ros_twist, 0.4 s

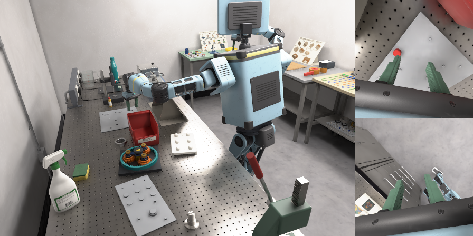R 367 -250 366, 19 -1 -98, -69 -72 -12, 41. L 421 632 112, 9 1 -100, -21 98 -1, 51. Base. Camera -1103 1192 833, 76 -45 -46, -53 -84 -5

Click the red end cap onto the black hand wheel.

right_twist: {linear: {x: 0.000, y: 0.000, z: 0.000}, angular: {x: 0.00, y: 0.00, z: 0.00}}
right_gripper: {position: 0.041}
left_twist: {linear: {x: 0.096, y: -0.085, z: -0.106}, angular: {x: -0.04, y: 0.18, z: 0.00}}
left_gripper: {position: 0.051}
cmd_vel: {linear: {x: 0.000, y: 0.000}, angular: {z: 0.000}}
